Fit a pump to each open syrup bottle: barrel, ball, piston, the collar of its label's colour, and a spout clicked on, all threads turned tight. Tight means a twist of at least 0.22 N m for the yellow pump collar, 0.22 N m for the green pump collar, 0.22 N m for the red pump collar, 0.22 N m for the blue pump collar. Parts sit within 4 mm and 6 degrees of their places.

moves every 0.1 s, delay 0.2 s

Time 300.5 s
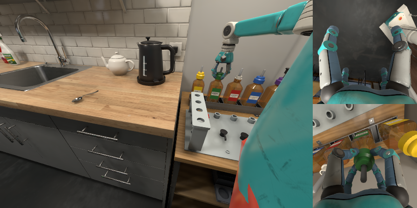C533 R590557406500600500491500600037t500474622i524500622m500525622r473500622e603493336 L369534244500600500568500574126t500573623i573500623m500427623r427500623e383482173 E453533

R500499499500554500500
R501499499501555500500
R501499499501555500500
R501499499500555500500i480501490m501479490r521501491
R501499499500554500500i480501490m501479490r521501491e499500501
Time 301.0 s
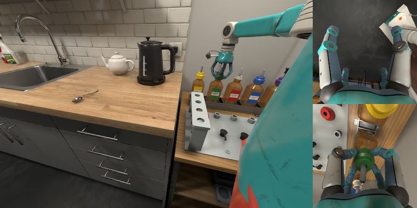C533 R590557406500600500579500561037t500474622i524500622m500525622r473500622e602495335 L369534244500600500568500574126t500573623i573500623m500427623r427500623e383482173 E453533

R500499499500554500500t500515493i480501490m501479490r521501491
R500498499500554500500i480501491m501479491r521501492
R500498500500555501500t500511495i485501493m501483493r516501494
R500499500500555500500t500504499i495500498m500494498r506500498
R500499500500547500500t500499500i501500500m500501500r499500500
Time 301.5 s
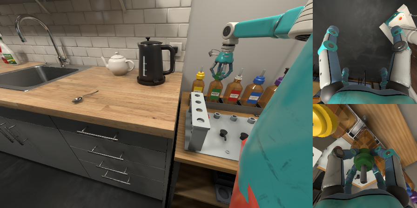C533 R590557406500600500594500465037t500475622i523500622m500525622r473500622e602496335 L369535244500600500568500574126t500573623i573500623m500427623r427500623e383482173 E453533

R500498499500509500500t500498500i502500500m500502500r498500500
R500499499500469500500t500497500i503500500m500503500r497500500
R500499499500450500500t500496500i503500500m500504500r496500500
R500498499500446500500t500495500i506500500m500505500r495500500
R501498500501446500500r498500500
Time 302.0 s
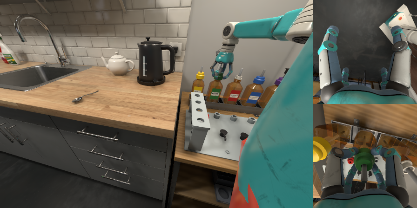C533 R590557406500600499575500434043t500471623i527500622m500528623r470500623e601497335 L369535244500600500568500574126t500573623i573500623m500427623r427500623e383482173 E453533

R501499500501446500500t500498500
R501499499500446500500
R501499499500445500500e502493501
R501499500500445500500i501500501r500500501
R501498500500446499500
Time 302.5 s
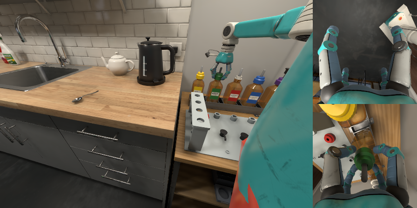C533 R590557406500600500596500528052t500467623i532500622m500532623r467500623e602496335 L369535244500600500568500574126t500573623i573500623m500427623r427500623e383482173 E453533

R500499499500446499500m500501500
R500499499500446500500
R501499499500446500500
R501499500500445500500
R500499500500445500500
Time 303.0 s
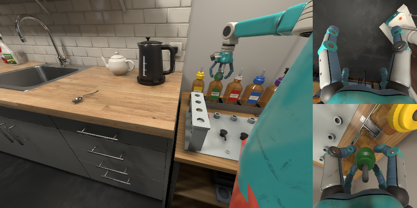C533 R590557406500600501528499596053t500467623i534500623m500533623r467500624e603494335 L369534244500600500568500574126t500573623i573500623m500427623r427500623e383482173 E453533

R500498500500446500500
R501498499500446499500
R501499499500446499500
R501499499500445500500
R500499500500445500500
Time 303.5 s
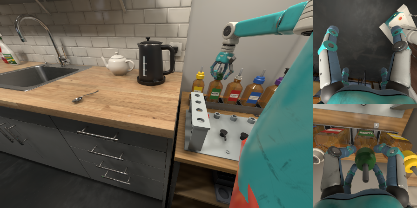C533 R590557406500600501433499575053t500467623i533500623m500533623r467500624e603493335 L369534244500600500568500574126t500573623i573500623m500427623r427500623e383482173 E453533

R500499500500446500500
R500499499500446500500
R501498499500446500500
R501499499500445499500
R501499500500445500500
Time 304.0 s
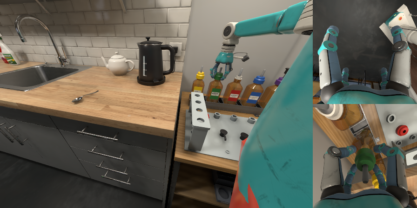C533 R590557406499600501401499483053t500467623i533500623m500533623r467500624e603492336 L369534244500600500568500574126t500573623i573500623m500427623r427500623e383482173 E453533

R500499500500445500500t500503501i495500500m500497501r505500500e499496502
R500499499500446500500t500504501m500496501r506500500
R500498499500449500500t500504500i494500499m500496500
R501498500500468500500t500506500i494500500m500494500r506500500
Rt500506500i495500500m500494500r501500500
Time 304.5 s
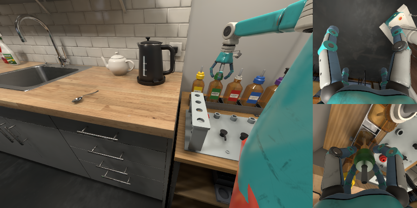C533 R590557406499600500462500407049t500469623i531500623m500532623r470500624e603491336 L369534244500600500568500574126t500573623i573500623m500427623r427500623e383482173 E453533

Rt500505500i495500500r501500499
Rt500502499i498500499m500498499r505500498
Rt500507497i490500496m500489496r515500495
R500499499500502500500t500512495i483500493m500482493r521500492
R500499499500520500500t500512495m500483493
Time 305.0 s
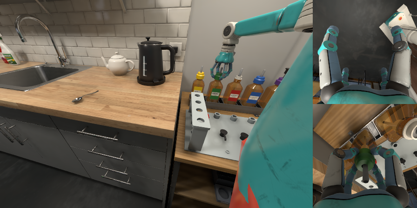C533 R590557406499600500489500401040t500474624i526500624m500528624r472500624e603491336 L369535244500600500568500574126t500573623i573500623m500427623r427500623e383482173 E453533

R500499499500541500500r518500493
R500499500500552500500
R500499500501554500500
R500499500501554500500
R501499499500554501500
